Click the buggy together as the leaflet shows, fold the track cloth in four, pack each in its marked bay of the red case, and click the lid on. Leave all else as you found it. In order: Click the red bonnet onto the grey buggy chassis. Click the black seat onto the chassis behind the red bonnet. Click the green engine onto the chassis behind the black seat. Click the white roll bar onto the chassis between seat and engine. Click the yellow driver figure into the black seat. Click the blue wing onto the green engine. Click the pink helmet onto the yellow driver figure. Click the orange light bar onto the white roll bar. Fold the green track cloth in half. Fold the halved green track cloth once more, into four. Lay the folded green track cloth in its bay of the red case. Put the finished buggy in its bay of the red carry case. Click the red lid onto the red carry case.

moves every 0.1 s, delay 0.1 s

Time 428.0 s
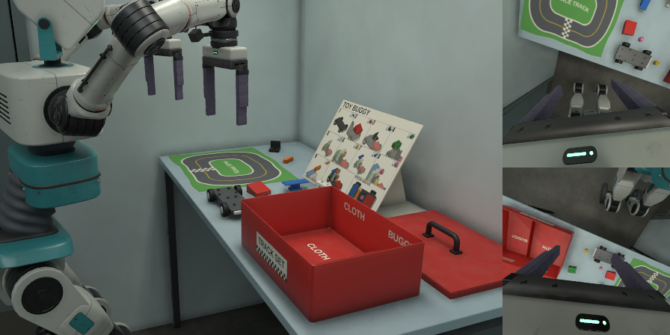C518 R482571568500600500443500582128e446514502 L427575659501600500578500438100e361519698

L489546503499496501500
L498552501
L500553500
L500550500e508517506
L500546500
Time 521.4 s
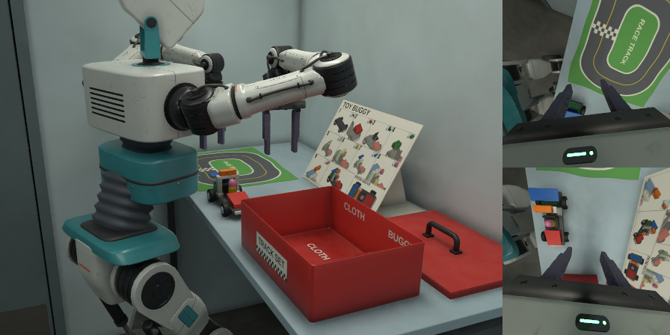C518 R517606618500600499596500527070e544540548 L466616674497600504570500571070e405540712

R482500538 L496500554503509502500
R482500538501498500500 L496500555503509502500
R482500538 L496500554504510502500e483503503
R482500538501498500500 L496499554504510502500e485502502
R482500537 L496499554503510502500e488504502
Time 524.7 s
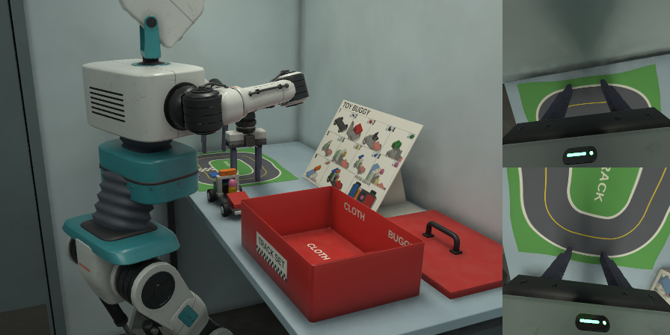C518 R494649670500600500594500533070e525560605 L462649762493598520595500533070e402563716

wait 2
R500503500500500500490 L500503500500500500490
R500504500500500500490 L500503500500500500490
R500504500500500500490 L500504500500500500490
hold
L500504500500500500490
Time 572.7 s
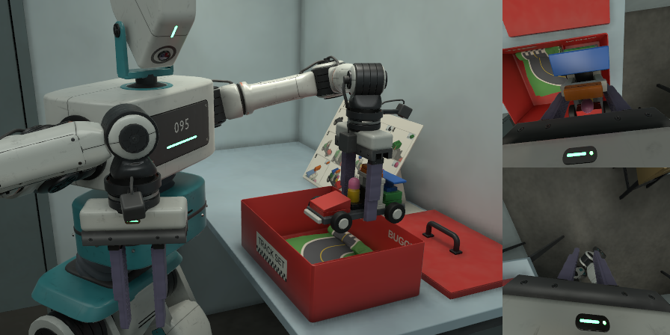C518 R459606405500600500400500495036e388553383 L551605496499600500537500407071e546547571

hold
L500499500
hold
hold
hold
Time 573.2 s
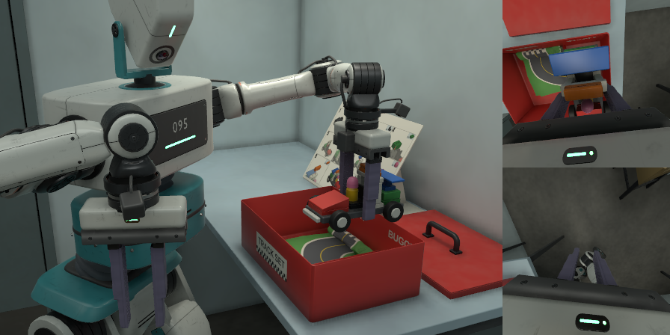C518 R459606406500600500400500495036e388553383 L550605498500600500538500407071e545548572

L500495500
L500491499
L499492497500501500500
L498497494
L499510495501501500500
L500521498
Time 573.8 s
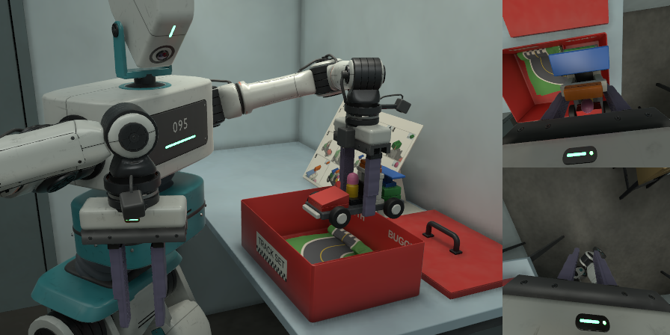C518 R459606406500600500400500495036e388553383 L550603496500600500537500407071e546547570

L500520501
L500512501
hold
L499500500
hold
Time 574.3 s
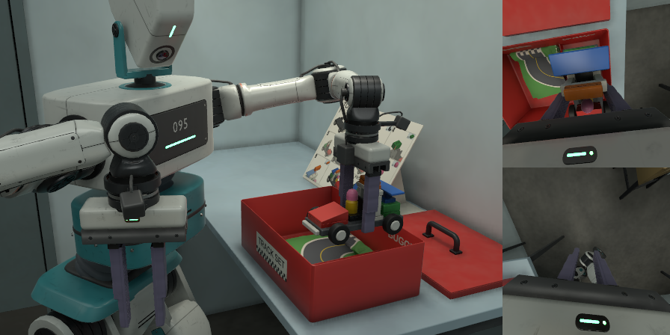C518 R459606406500600500400500495036e388553383 L550611496500600500536500407071e546550571

L500499500
hold
hold
L500504501
L500511501
L500521502499499499500
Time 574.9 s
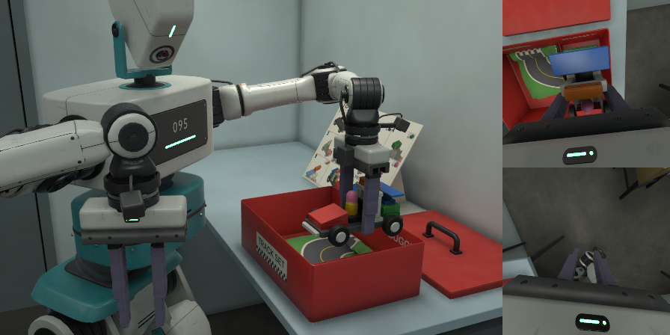C518 R459606406500600500400500495036e388553383 L550613496500600501536501407071e546551571

L500530502
L500537501
L500541500
L500541500
L500537500e501514498
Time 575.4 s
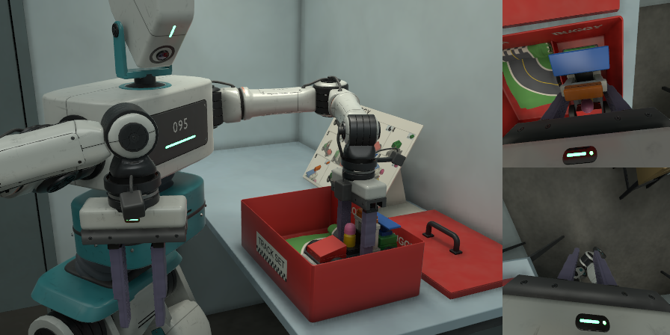C518 R459606406500600500400500495036e388553383 L550634497501600500537500407071e547561572

L500527500e500510499
L500518500e500507499
L500512500e500505499
L500509500e500503499
hold
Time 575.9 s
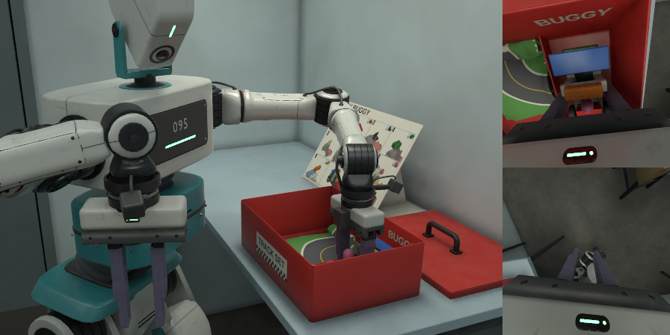C518 R459606406500600500400500495036e388553383 L550645497501600500537499407071e547565571

L500500500
hold
hold
L500499500500500500511
hold
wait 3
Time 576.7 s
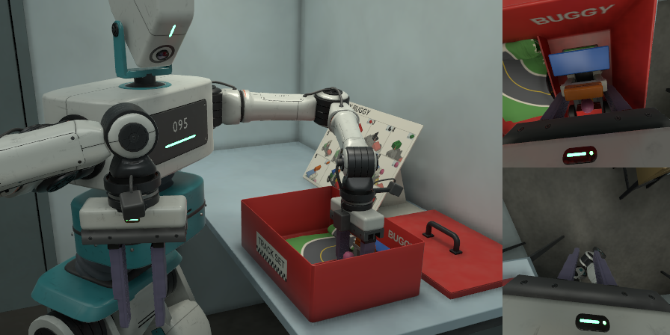C518 R459606406500600500400500495036e388552383 L550645497501600499537499407082e547565571

hold
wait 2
L500494500
L500486500
L500474500500499500500
L500463500500497500500
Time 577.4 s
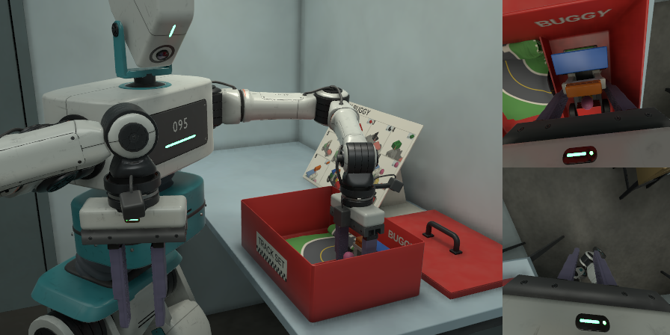C518 R459606406500600500400500495036e388552383 L550641497501600500537499407082e547562572

L500455500500491500500
L502452502500484501463
L511456508500480501500
L522464516501478500500
L532479524501475500500
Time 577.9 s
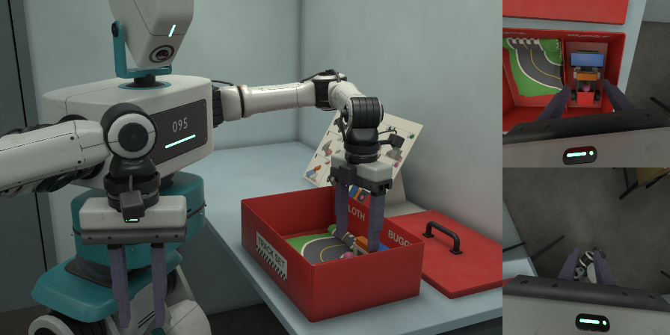C518 R459606406500600500400500495036e388552383 L554617499500600499560499420082e546553575

L538492528500473500500
L541499530500472500500e496499516
L541500530500471500500e496498514
L541500530500471500500
L541500531500471500500
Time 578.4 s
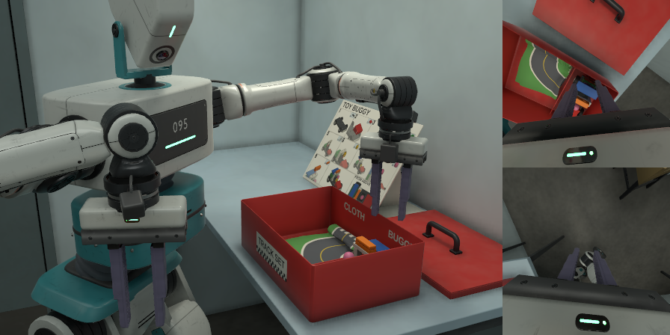C518 R459606406500600500400500495036e388553383 L575613514500600500592500462045e544552583

L541501531501472500500
L541500531501473499500
L541500530501475499500
L541501530500476499500
L541502530500479499500
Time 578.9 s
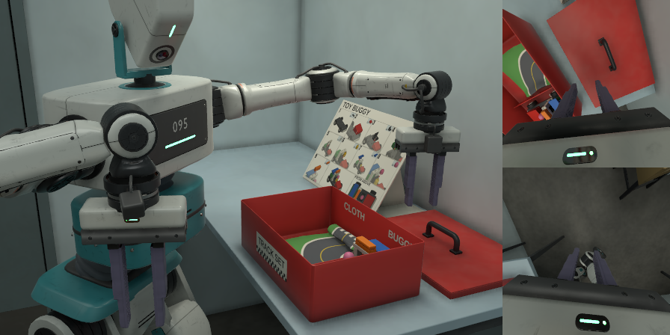C518 R459606406500600500400500495036e388553383 L598613531499600500599501513045e544553582

L539506529501483499500
L531517522501489499500
L522526514501495499500
L512525507
L504517502500500499500
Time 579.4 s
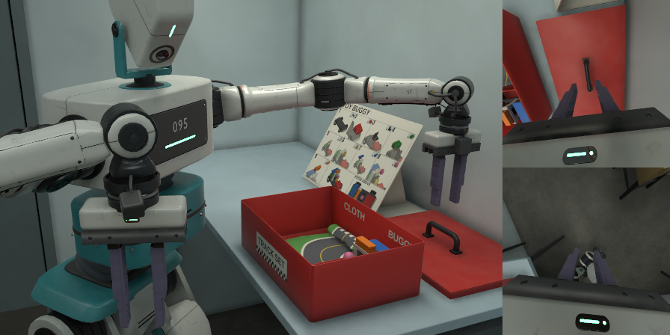C518 R459606406500600500400500495036e388553383 L615621543499600500593501536045e547558573

L501508500
hold
hold
hold
hold
L500505500
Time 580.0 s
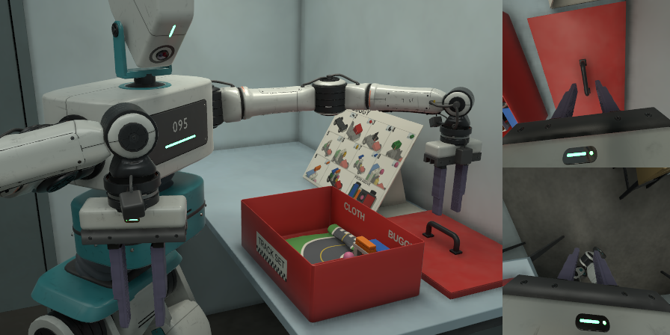C518 R459606406500600500400500495036e388553383 L615625543500600500593500536045e547558574

L499511499
L499521499
L499529500
L499533500
L499531499
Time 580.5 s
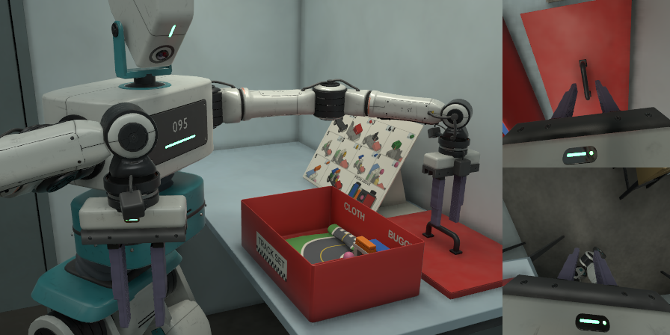C518 R459606406500600500400500495036e388553383 L615635543500600500593500536045e547564575

L499522499
L500513500500500500460
L500507500500500500460
L500503500500501500460
hold
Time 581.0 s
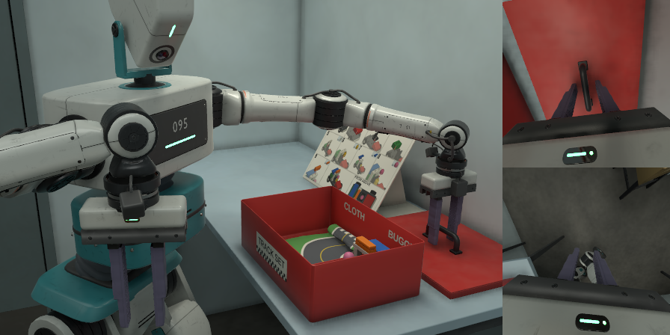C518 R459606406500600500400500495036e388553383 L614644543500600500594500535045e547567574

L500500500500500500463
hold
hold
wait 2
L500494500
L500486500
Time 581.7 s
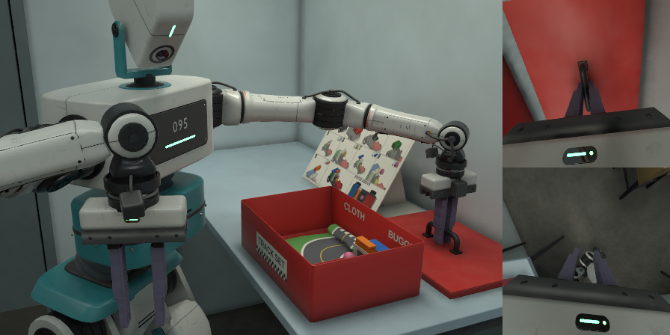C518 R459606406500600500400500495036e388553383 L614644543500600500594500535013e547567574

L500473500
L500462500
L500457500
L500457500
L500457500
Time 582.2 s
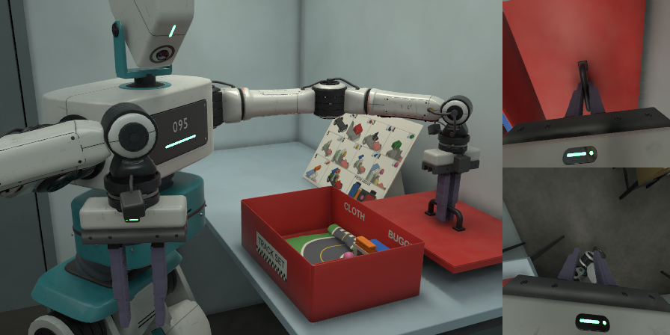C518 R459606406500600500400500495036e388553383 L614625543500600500594500535013e546559575

L498458498
L487466494e496482510
L475476490e493486523
L465488486
L459496483
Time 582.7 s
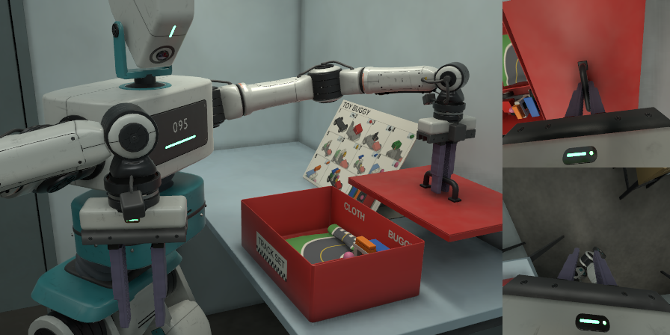C518 R459606406500600500400500495036e388553383 L605609539501600501594499535013e544551583

L456499482
L456499482
L456500481
L455500481
L455499485
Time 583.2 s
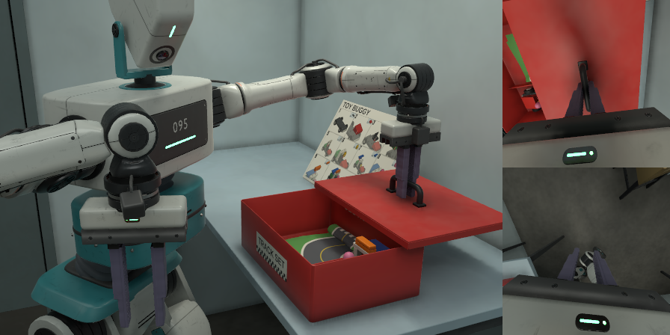C518 R459606406500600500400500495036e388553383 L581609530501600501594499535013e541552592

L455499490
L456500497499499501500
L460500503499498501500
L471499505e492498514
L482499504
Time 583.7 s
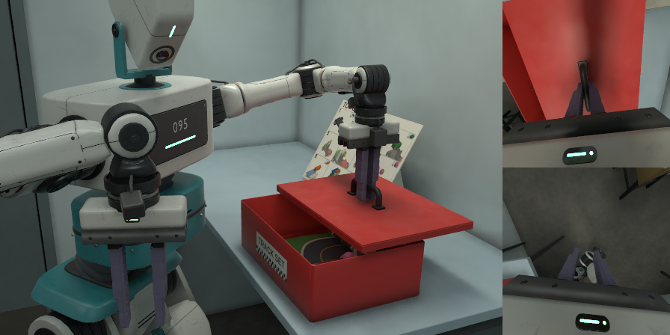C518 R459606406500600500400500495036e388553383 L559609529501600500593499537013e537552600

L492499502
L498499500500499500500
hold
hold
hold
L494500498
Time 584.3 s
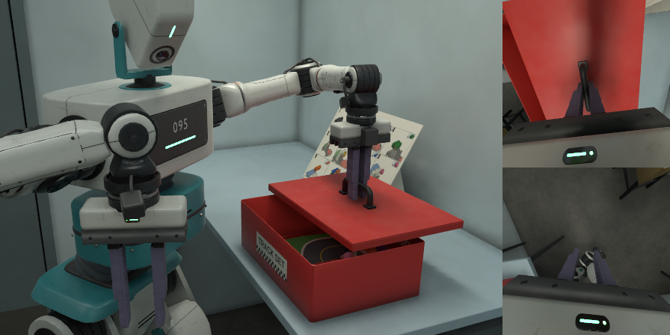C518 R459606406500600500400500495036e388553383 L557609529500600500593500538013e536552601

L487500495
L480499492
L475499489
L472500488
L472500489
